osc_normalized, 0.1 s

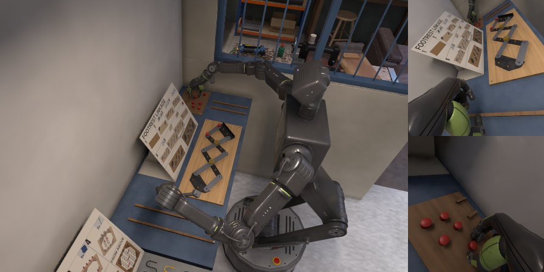R 584 -488 824, 0 1 -100, 95 31 0, 24, tips 15 27 124, 24 66 125, 6 66 125, -10 40 66, -21 39 59. L 490 338 920, 0 0 -100, -38 93 0, 18, tips 17 -24 106, 17 -70 108, 6 -43 74, -10 -40 66, -21 -39 60. Base. Camera 270 936 1950, 12 -69 -71, -98 -21 4

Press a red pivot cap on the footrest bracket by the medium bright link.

[0.000, 0.000, 0.000, 0.000, 0.000, 0.000, 0.66, 0.000, 0.013, 0.000, 0.000, -0.016, 0.000, 0.000, -0.015, 0.000, 0.000, 0.000, 0.000, 0.000, 0.000, 0.000, 0.000, 0.000, 0.000, 0.000, 0.000, 0.000, 0.63, 0.000, 0.000, 0.000, 0.000, 0.000, 0.000, 0.000, 0.000, 0.000, 0.000, 0.000, 0.000, 0.000, 0.000, 0.000, 0.000, 0.000, 0.000]
